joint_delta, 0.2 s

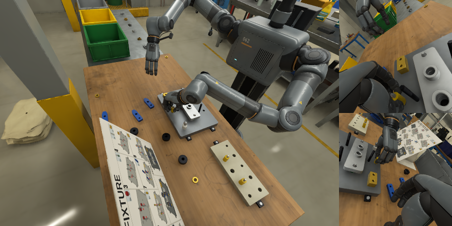R joints 43 109 -47 122 119 -43 -24, 502 -328 130, 0 0 -100, 71 71 0, 40, tips 17 19 124, 26 75 125, 6 75 124, -15 75 121. L joints 59 28 -52 92 77 -67 -21, 558 -94 58, 1 -2 -100, -9 100 -2, 9, tips 16 -35 123, 25 -62 124, 6 -58 124, -13 -55 121. Torso joints 604. Base. Camera 928 263 626, -45 -46 -76, -77 63 7

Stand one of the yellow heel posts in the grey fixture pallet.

R500500500500500500500499t500500500i500499500m500500500r500500500 L497498497497497504497491t502486495i499508497m500506497r500499500 B500500500
